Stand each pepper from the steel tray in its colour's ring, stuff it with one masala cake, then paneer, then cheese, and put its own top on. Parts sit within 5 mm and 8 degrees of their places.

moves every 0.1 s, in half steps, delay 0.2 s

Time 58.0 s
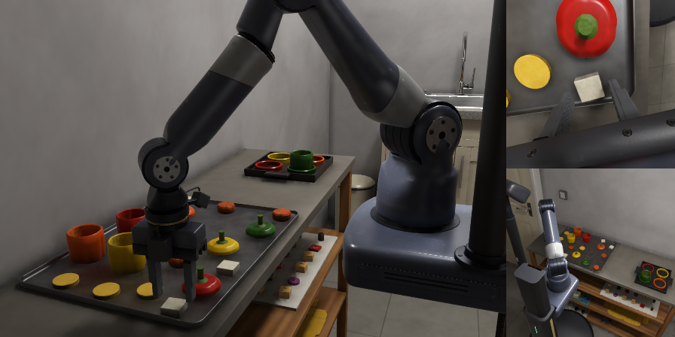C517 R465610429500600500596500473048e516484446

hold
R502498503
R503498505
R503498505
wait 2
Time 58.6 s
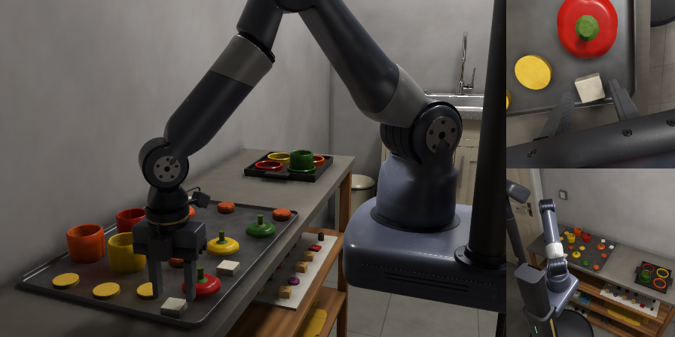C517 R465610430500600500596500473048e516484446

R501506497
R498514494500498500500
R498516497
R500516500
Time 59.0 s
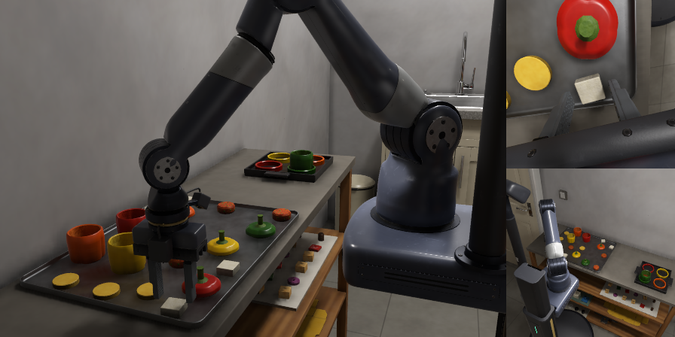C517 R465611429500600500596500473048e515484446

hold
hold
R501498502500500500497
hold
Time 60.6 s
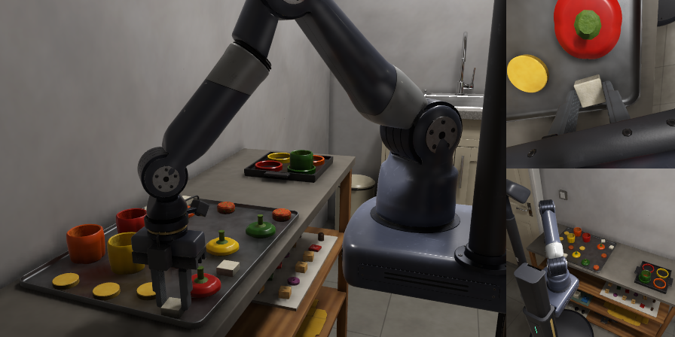C517 R465614429500600500597500474034e513486445

R501500502500500500497
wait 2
R501480502
R502458503
R506434508
R511420519
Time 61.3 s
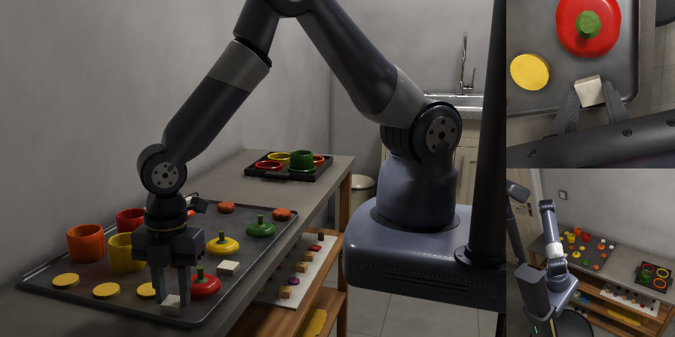C517 R465611429500600500597500474033e514486446

R523430552500492500500
R533452582500486500500
R536470596500484500500
R539476601500480500500
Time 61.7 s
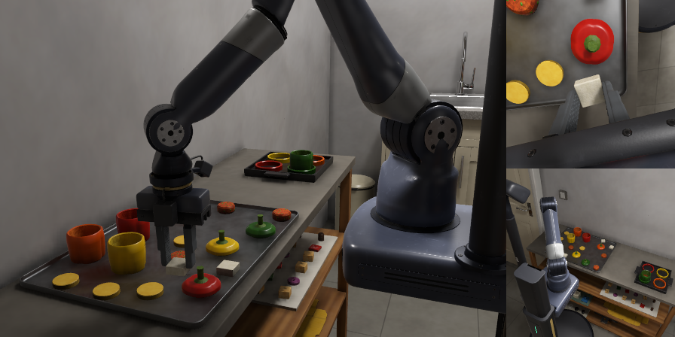C517 R468596437500600500597500478033e523476451

R539482601500480500500
R540486603502478499500
R538488600502478499500
R539488601500478500500
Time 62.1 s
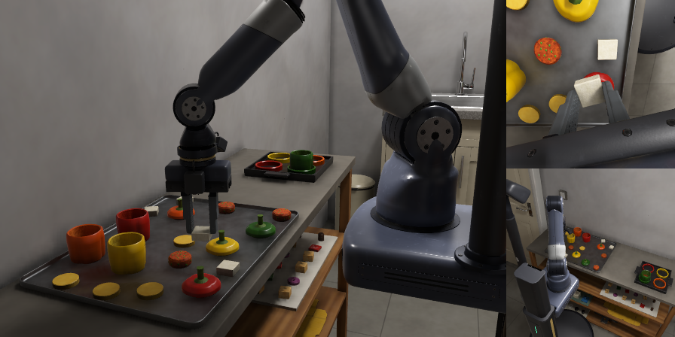C517 R476592459500600499600500492033e531469462

R540490603500476500500
R539492601503476501500
R538494600503476501500
R539494601500474500500
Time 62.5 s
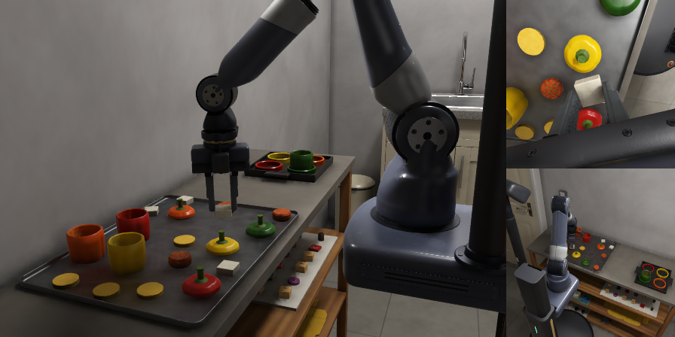C517 R485589481500600499600500510033e538465472

R539494601500474500500
R538496600502474499500
R536496601502472499500
R537496603502472499500
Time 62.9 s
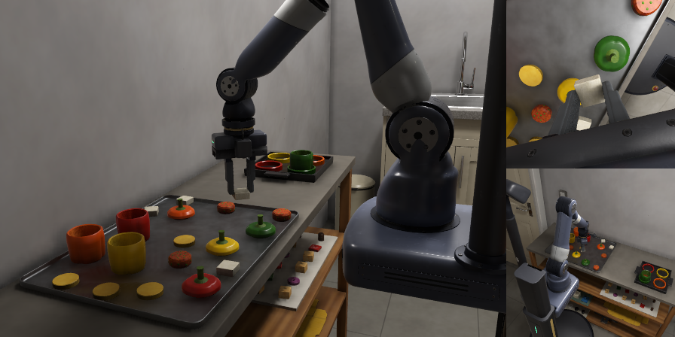C517 R493588503499600499596501529033e543464481

R538498604502472499500
R538498604500472500500
R537498603500472500500
R536498601503474501500
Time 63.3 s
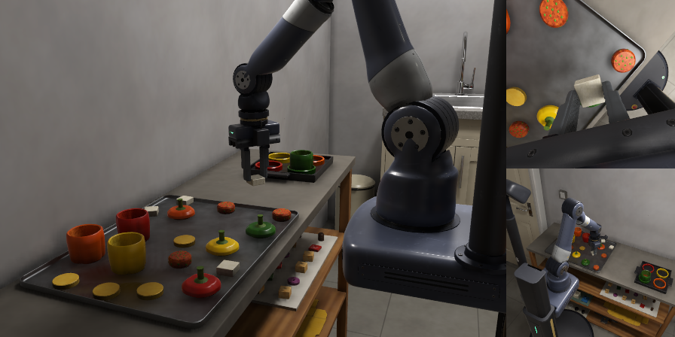C517 R502588525500600499588500548033e546465490

R537500603503474501500
R538500600502472499500
R536500601502472499500
R536500601500474500500
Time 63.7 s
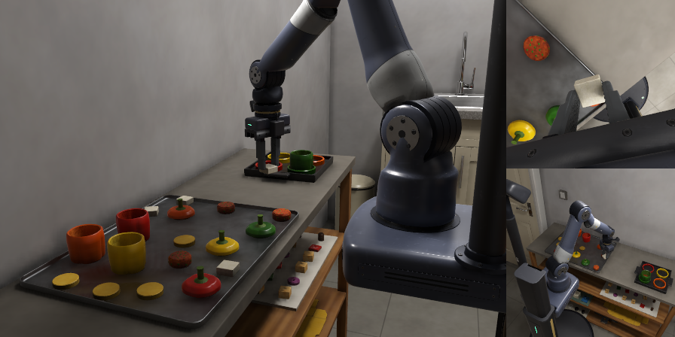C517 R510588548499600500576501565033e548468500

R539502601500476500500
R539502601502476499500
R538502600503476501500
R536502601501476502500
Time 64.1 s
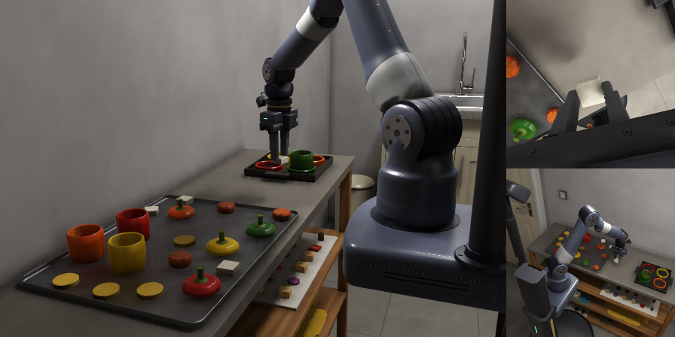C517 R518588570500600499562501578033e550473512

R537504603500478500500
R539506601502478499500
R537506598502480499500
R537508598503482501500
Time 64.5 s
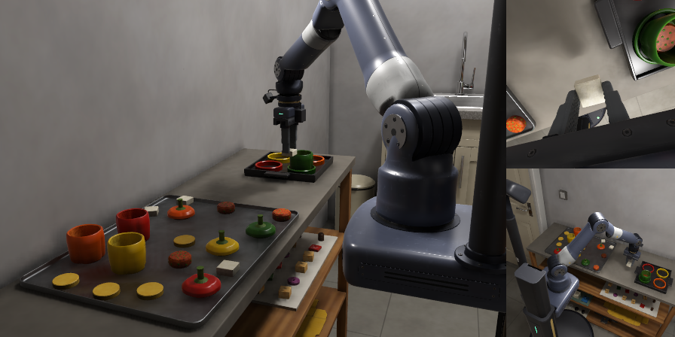C517 R526589592500600499547501588033e553482525

R536510596501482502500
R534512588500484500500
R526518564502490499500
R516518538
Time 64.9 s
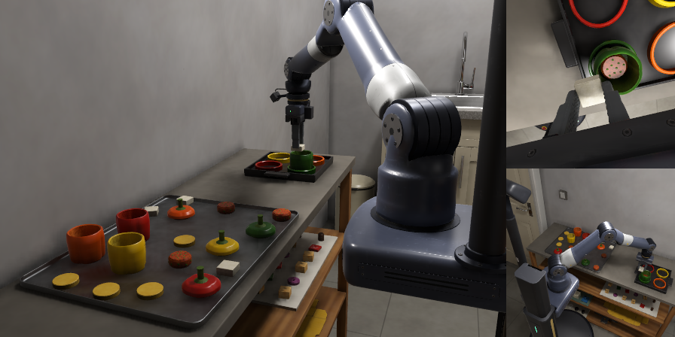C517 R535591614499600499534501594033e556494538

R507510517
hold
hold
hold
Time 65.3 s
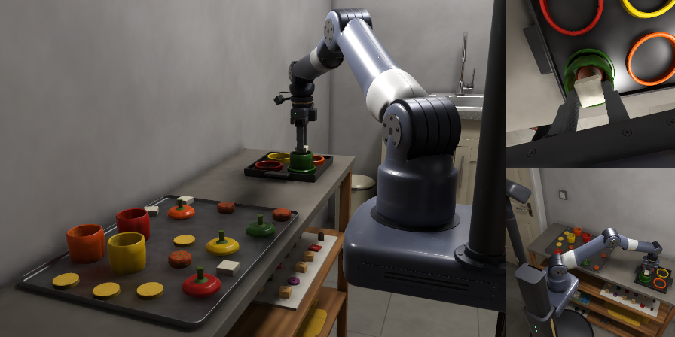C517 R538595622500600500532500595033e557504545

hold
hold
R498498494
hold
hold
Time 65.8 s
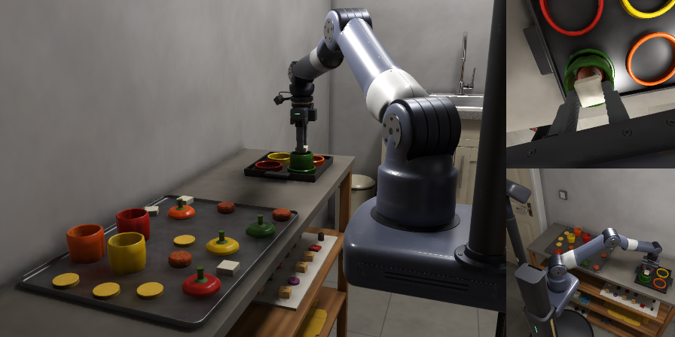C517 R538595622500600500532500595033e557504545

hold
R501500497
R501504497
R502508499
R502510499
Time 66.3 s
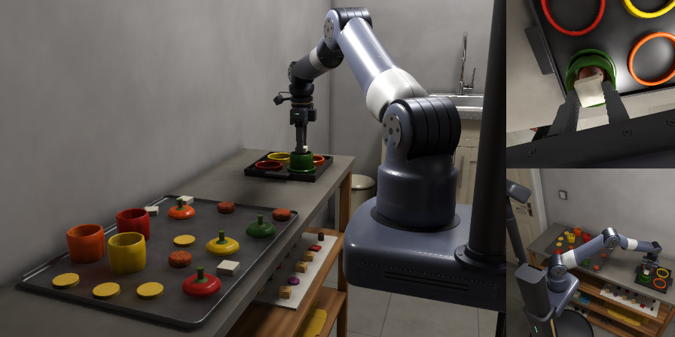C517 R537595621500600500532500595033e557503545

R500510500
R499510498
R501510497
R501510497
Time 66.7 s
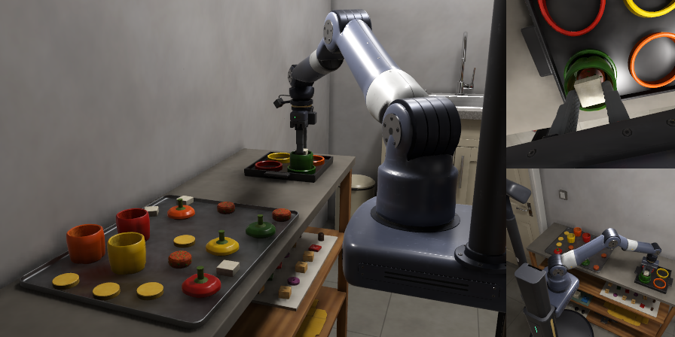C517 R537597621500600500532500595033e557505545

R502510499
R502510499
R501508497
R501508497
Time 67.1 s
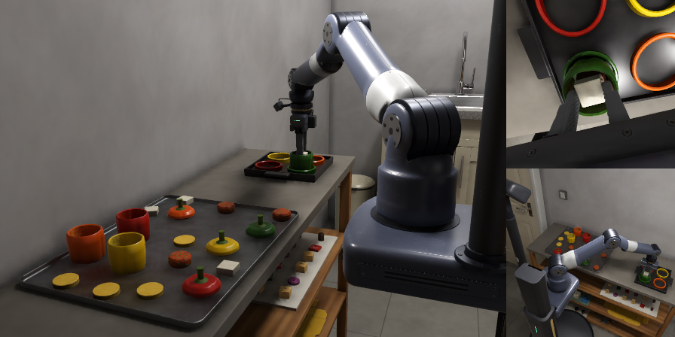C517 R537600621500600500532500595033e556506546

R499510498
R500510500
R502510499
R501508497
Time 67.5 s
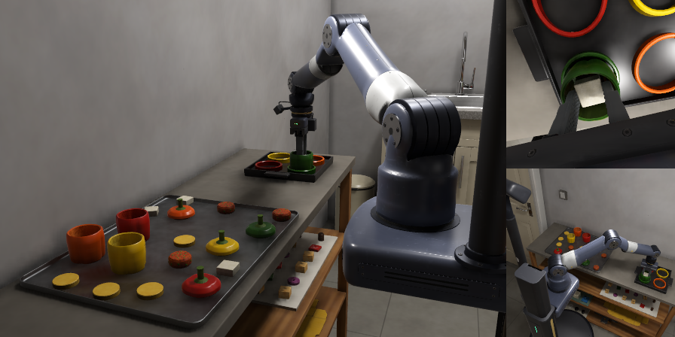C517 R537603621500600500532500595033e556507546

R501508497500500500503
hold
hold
hold
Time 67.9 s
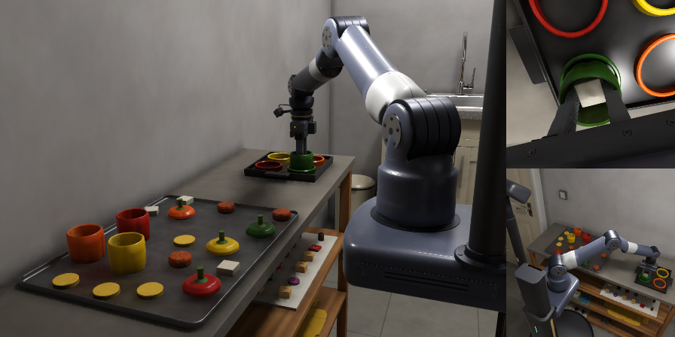C517 R537605621500600500532500595036e556508547

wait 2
R501480497
R501458497
R499430496
R493412490
R472424461500496500500
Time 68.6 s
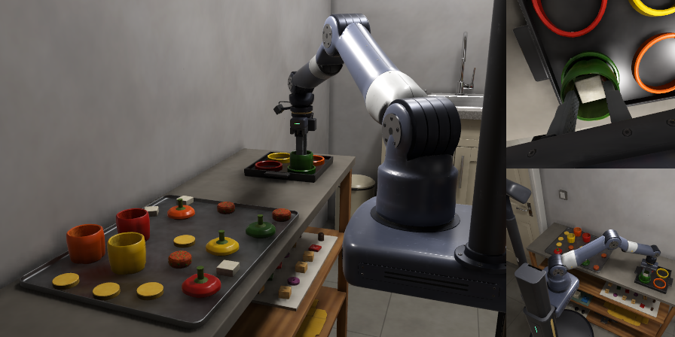C517 R537601621500600500532500595036e556506546

R449454428500492500522
R437472412500492500500
R434480409500490500500
R436486411500488500500
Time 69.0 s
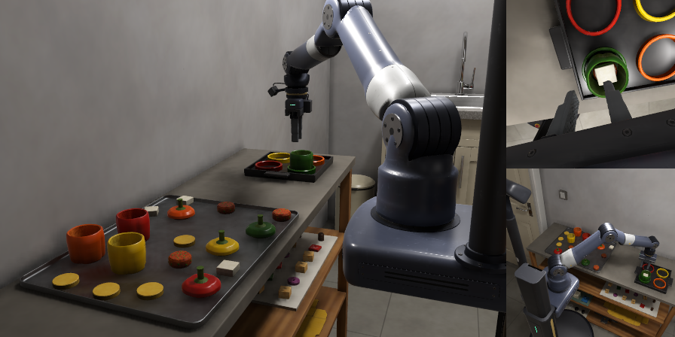C517 R531586613500600500529500596036e555494538

R436488411498488501500
R436490411498488501500
R433490410500486500500
R433492410500486500500
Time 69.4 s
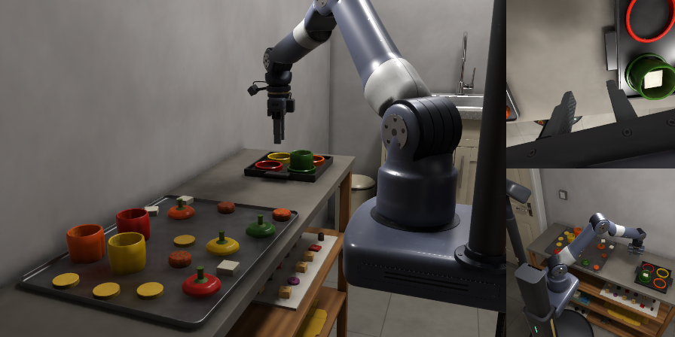C517 R517583594500600500521500598048e549484526

R437494412498486501500
R436494411498484501500
R434494412500484500500
R434496412500484500500
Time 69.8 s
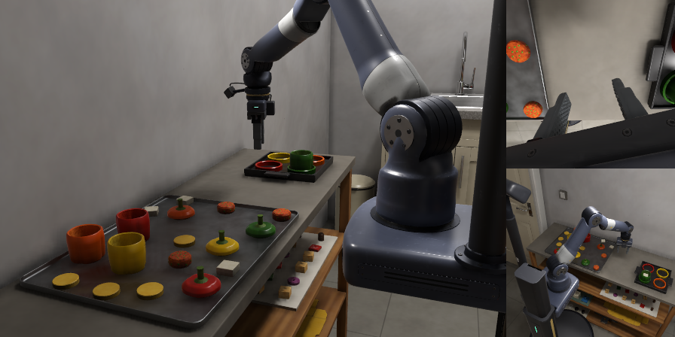C517 R502581575500600500510500599058e543478515

R434496409498484501500
R436498411498484501500
R434498412500484500500
R434500412500484500500
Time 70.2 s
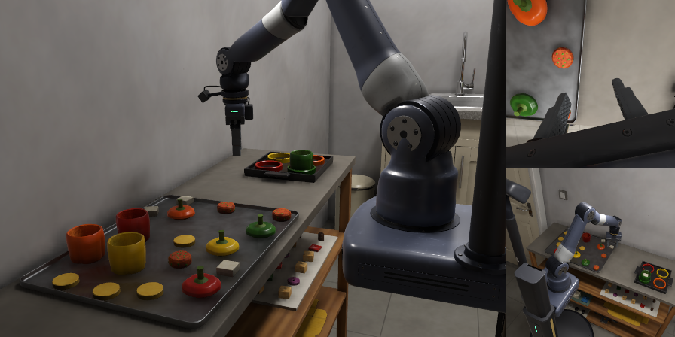C517 R487580555500600500498500600058e538475505

R436500411498484501500
R437502412498484501500
R435502414500484500500
R435502414500484500500
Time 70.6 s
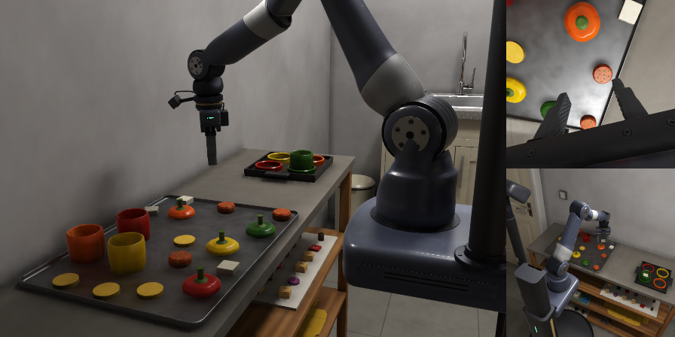C517 R472581536500600500486500599058e531474497

R436504411498484501500
R437506412498484501500
R433506410498484501500
R434508412500484500500
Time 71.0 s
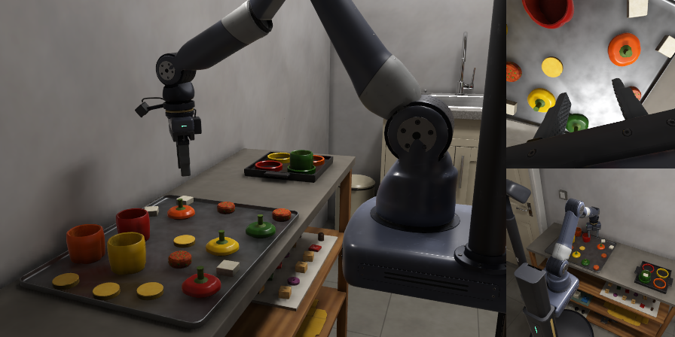C517 R457581517500600500474500597058e524477489

R435510414500484500500
R435512414499486503500
R437512412499486503500
R438514414498486501500
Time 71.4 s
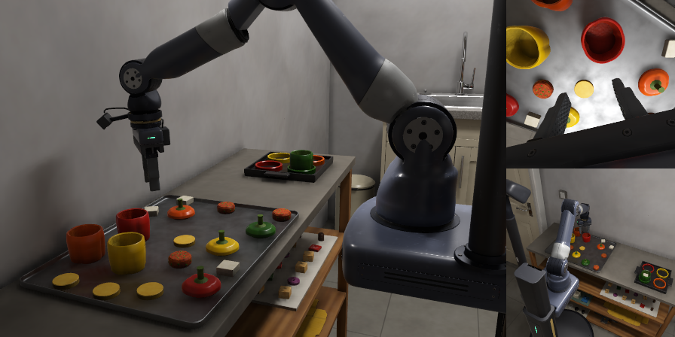C517 R442583497501600501463500593058e514483481

R436518415498486501500
R436524415500488500500
R436528415500488500500
R439536420498488501500
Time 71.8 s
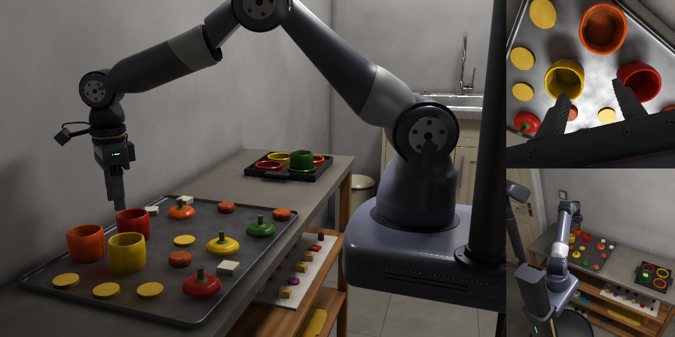C517 R428587478500600500453500588058e505492472

R446546426499490503500
R459564443499492503500
R474576465498494501500
R488568486
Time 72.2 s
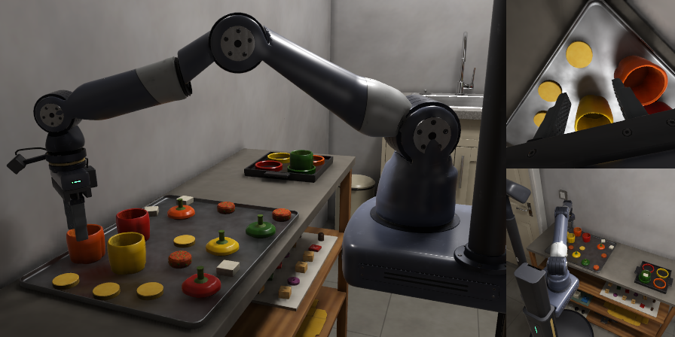C517 R414596460500600500446500584058e494510463

R498550497
R501522502
hold
hold
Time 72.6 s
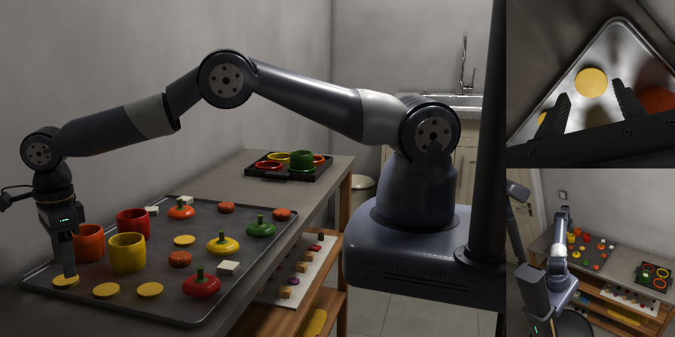C517 R410610455500600500443500582058e490522461

hold
R503498501
hold
R505498504
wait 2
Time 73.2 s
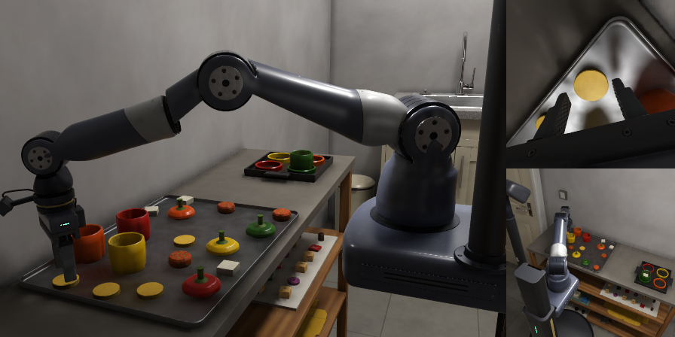C517 R410611455500600500443500582058e490522461

hold
R499506498
R496514498
R498518497
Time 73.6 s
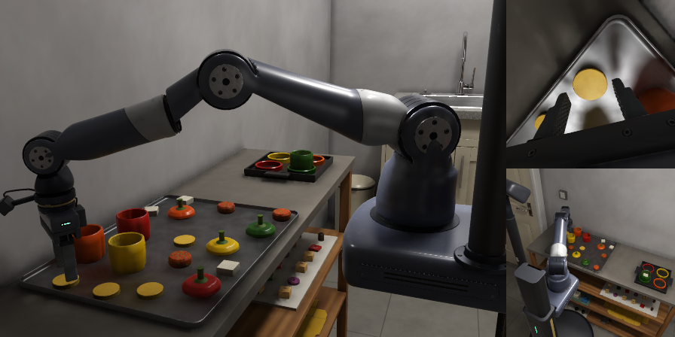C517 R410611456500600500443500582058e490522461

R502514499
R503508501
hold
hold
